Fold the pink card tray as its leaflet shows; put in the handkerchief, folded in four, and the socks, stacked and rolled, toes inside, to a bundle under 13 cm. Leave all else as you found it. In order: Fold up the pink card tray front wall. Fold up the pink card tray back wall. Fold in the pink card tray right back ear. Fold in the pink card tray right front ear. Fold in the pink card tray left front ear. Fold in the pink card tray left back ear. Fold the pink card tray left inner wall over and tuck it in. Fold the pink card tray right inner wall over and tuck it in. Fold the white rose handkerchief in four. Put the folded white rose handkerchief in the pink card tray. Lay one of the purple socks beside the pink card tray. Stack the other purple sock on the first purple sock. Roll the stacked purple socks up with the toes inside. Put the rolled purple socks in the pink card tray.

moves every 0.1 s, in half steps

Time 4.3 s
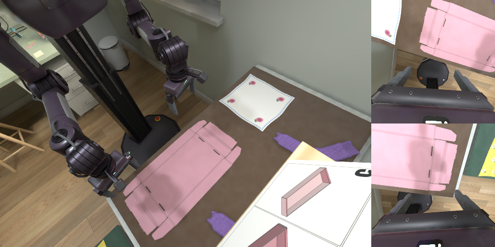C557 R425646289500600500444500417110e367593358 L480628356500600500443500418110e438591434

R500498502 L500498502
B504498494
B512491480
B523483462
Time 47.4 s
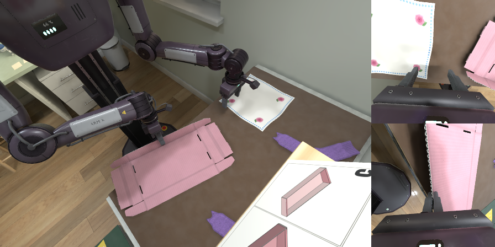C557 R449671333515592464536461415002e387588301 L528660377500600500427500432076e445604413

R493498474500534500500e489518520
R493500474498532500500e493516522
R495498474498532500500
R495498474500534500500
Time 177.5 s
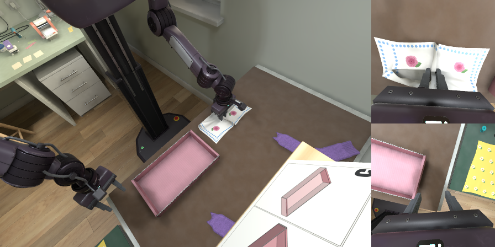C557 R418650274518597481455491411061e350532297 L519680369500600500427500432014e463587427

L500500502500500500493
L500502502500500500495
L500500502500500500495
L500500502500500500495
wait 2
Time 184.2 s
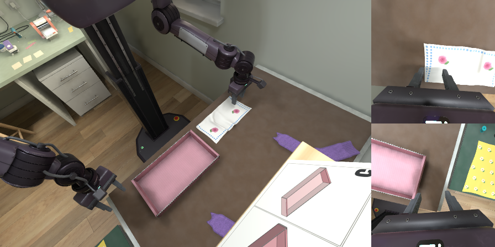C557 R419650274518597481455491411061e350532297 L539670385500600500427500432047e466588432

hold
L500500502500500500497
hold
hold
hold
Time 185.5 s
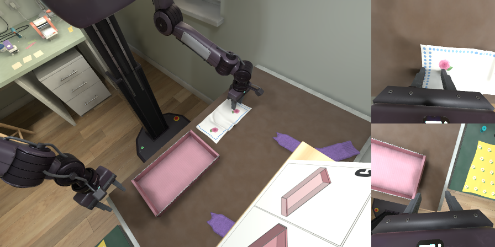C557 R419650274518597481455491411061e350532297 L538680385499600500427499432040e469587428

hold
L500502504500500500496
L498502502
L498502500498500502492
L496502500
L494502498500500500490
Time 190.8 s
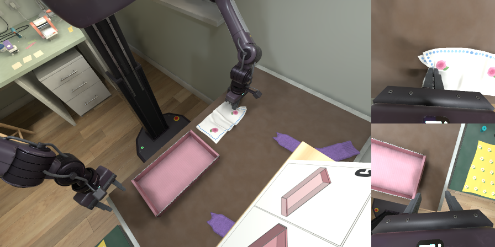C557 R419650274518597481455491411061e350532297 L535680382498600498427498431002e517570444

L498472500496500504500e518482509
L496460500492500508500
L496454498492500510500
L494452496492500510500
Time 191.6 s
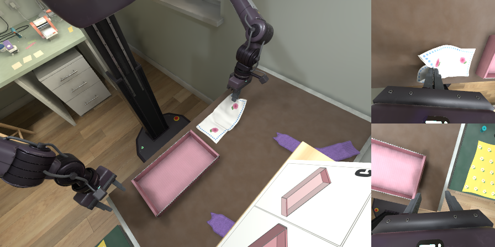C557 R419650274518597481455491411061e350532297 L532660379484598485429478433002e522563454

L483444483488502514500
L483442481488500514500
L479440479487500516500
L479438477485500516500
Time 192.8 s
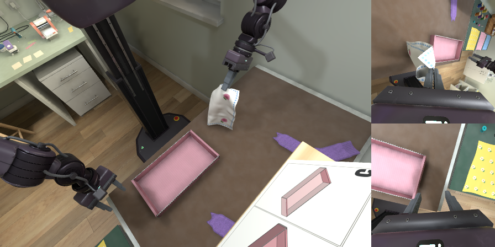C557 R419650274518597481455491411061e350532297 L517622361457580459442440445002e525558459

L463454461490500512500e509496484
L463458457490500510500e509498478
L461464457490500508500e503506474
L459472457494500508500
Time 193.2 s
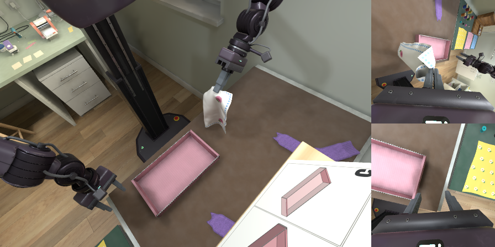C557 R419650274518597481455491411061e350532297 L508612350450573453447432450002e526558455

L459476457496500506500
L459482457496500502500
L459488459
L461494461
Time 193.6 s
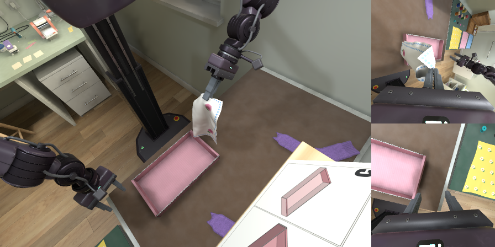C557 R419650274518597481455491411061e350532297 L499609340449571452448430451002e525561447

L463500463500500502500
L467506467
L471508469
L471510473
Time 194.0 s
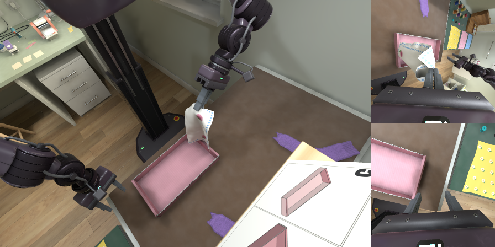C557 R419651274518597481455491411061e350532297 L491611331448571452449429451002e522565439

L473510477
L482508485
hold
hold
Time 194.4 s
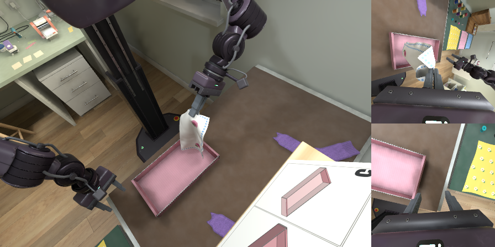C557 R418651274518597481455491411061e350532297 L488612328448571452449429451002e521566436

hold
hold
hold
hold
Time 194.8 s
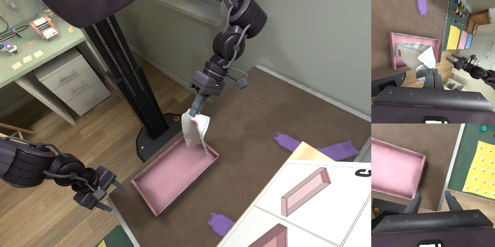C557 R419650274518597481455491411061e350532297 L488612328448571452449429451002e521566436

hold
hold
hold
hold
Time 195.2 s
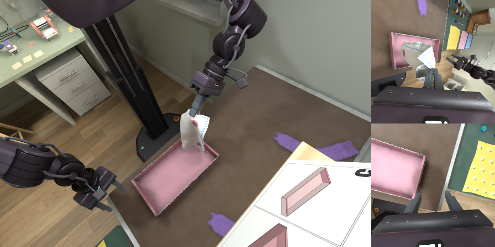C557 R419650274518597481455491411061e350532297 L488612328448571452449429451002e521566436

hold
hold
hold
hold
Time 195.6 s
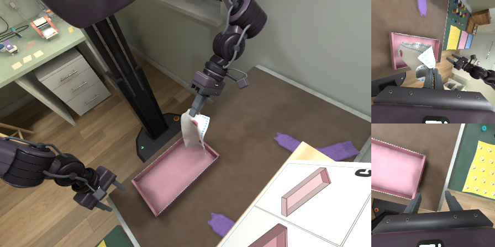C557 R419650274518597481455491411061e350532297 L488612328448571452449429451002e521566436

hold
hold
hold
hold
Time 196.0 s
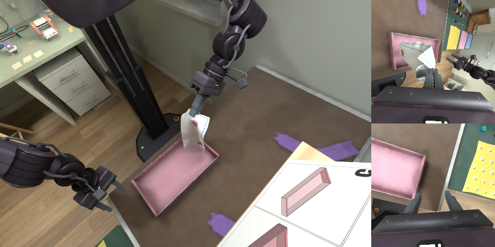C557 R419650274518597481455491411061e350532297 L488612328448571452449429451002e521566436

hold
hold
hold
hold
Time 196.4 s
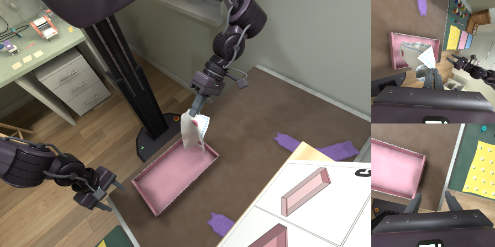C557 R419650274518597481455491411061e350532297 L488612328448571452449429451002e521566436

hold
hold
hold
hold
L500512504
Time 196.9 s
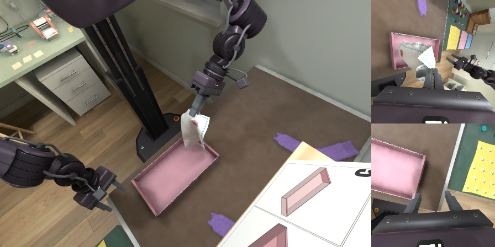C557 R419650274518597481455491411061e350532297 L488612328448571452449429451002e521566436

L500524504500500498500
L498530502
L496532500502500498500
L492534494502500496500
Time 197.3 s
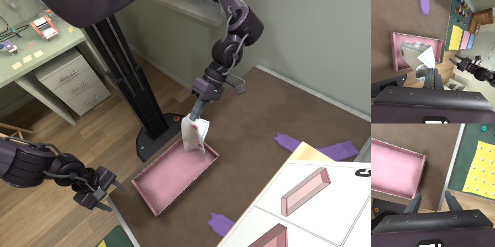C557 R419650274518597481455491411061e350532297 L488618328449572452448430451002e519568435

L488532488502500496500
L481532481502500498500
L479530477504498496500
L475528475504498494500
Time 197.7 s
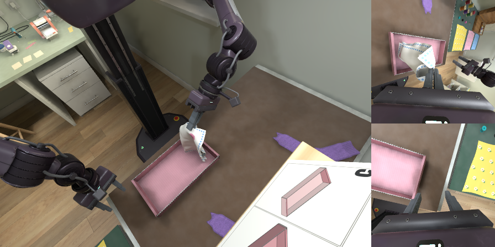C557 R419651274518597481455491411061e350532297 L484627324451574454446433449002e516570429

L473528475504500496500
L473530477504500496500
L475532477502500496500
L473534479502500496500
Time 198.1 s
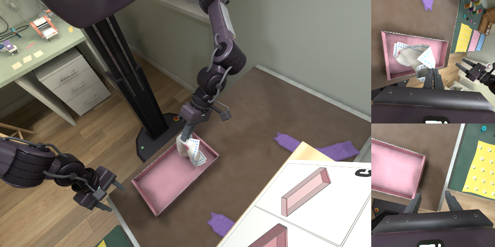C557 R419651274518597481455491411061e350532297 L479633318453577456444436447002e512572422

L473534479502500496500
L473534481504500496500
L475534481504498496500
L475534481502500496500
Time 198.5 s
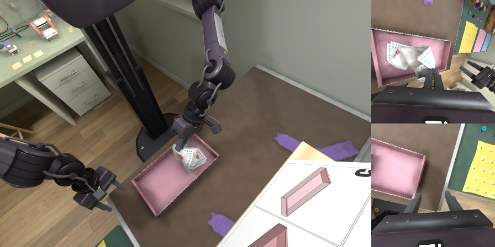C557 R419650274518597481455491411061e350532297 L472642312456580459442440445002e507573415

L477532481502500496500
L479530483502500496500
L480530487502500496500
L484530489504500496500
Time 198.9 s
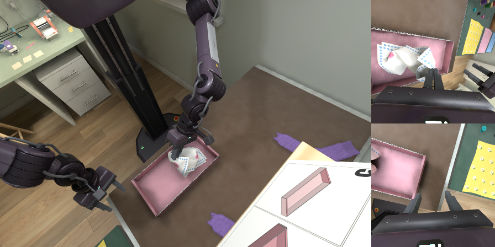C557 R419651274518597481455491411061e350532297 L467650308458582461441442444002e502573408

L486528492504500496500
L488524494502498496500
L490522496502500496500
L494512500
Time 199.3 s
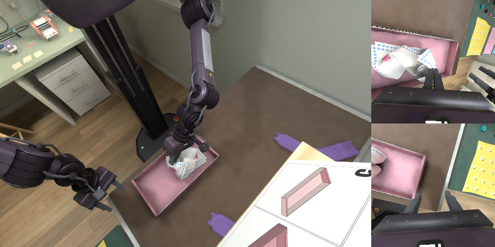C557 R419651274518597481455491411061e350532297 L464656306460584463439446442002e498573403

hold
hold
hold
hold
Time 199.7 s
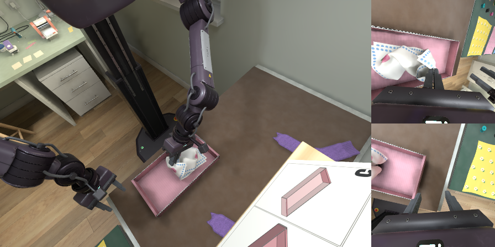C557 R419650274518597481455491411061e350532297 L464656306460584463439446442002e498572402

hold
L502482504498502498500
L506466508498504496500
L508452512498506496500e526490509
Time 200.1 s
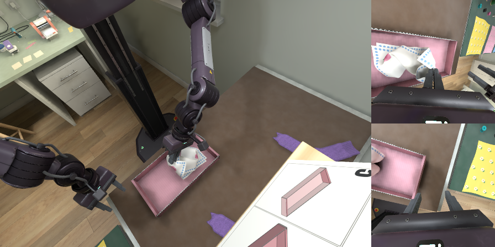C557 R419651274518597481455491411061e350532297 L465652306461585463437447444002e500573404

L512440512496510494500e532488509
L514428514496512492500e534486511
L515422521496514490500
L519418523494516488500
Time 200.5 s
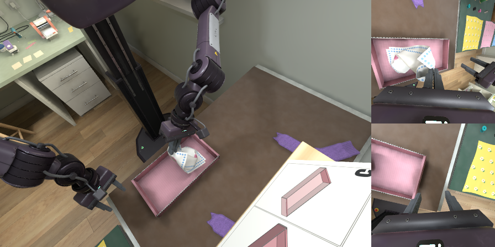C557 R419651274518597481455491411061e350532297 L468635310464586464428450452002e507570408

L521420527492516486500
L523424533493518482500
L527426539493520480500
L531436545493522480500
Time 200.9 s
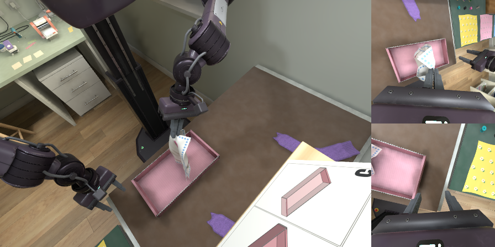C557 R419650274518597481455491411061e350532297 L474619317471588463415458466002e515566413

L532446551493524478500e541472523
L532458557493526478500e549460526
L532468559495526478500e555446528
L532476563497524478500e549446532
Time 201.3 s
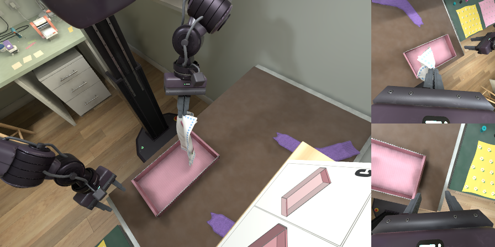C557 R419650274518597481455491411061e350532297 L481610329480591463405473486002e526557420

L530482565497524478500e541452535
L528488569499524478500e537454539
L526492571501524478500e527464541
L524496573501526478500e521470543
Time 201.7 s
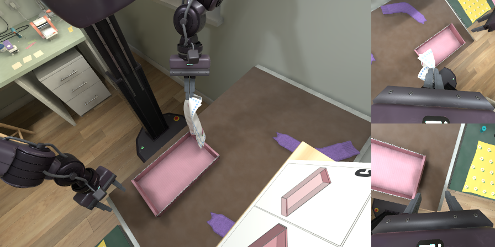C557 R419650274518597481455491411061e350532297 L488608344489593465401490504002e534548429

L520502575501526478500e521464543
L514506574503526478500e517468541
L510510572505526478500
L506518570507526480500
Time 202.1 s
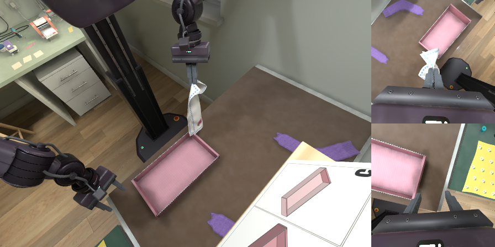C557 R419650274518597481455491411061e350532297 L490610360498595469403506525002e538541439

L502524568507526480500
L498530566509526480500
L494536562511526482500
L490542556511526484500
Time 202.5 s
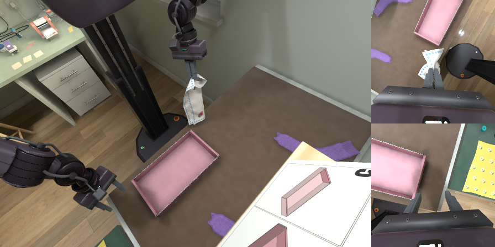C557 R419650274518597481455491411061e350532297 L490617374505597475412516545002e537542445

L488550552511526484500
L488560548512526486500
L487570542512526488500
L487578532512522490500
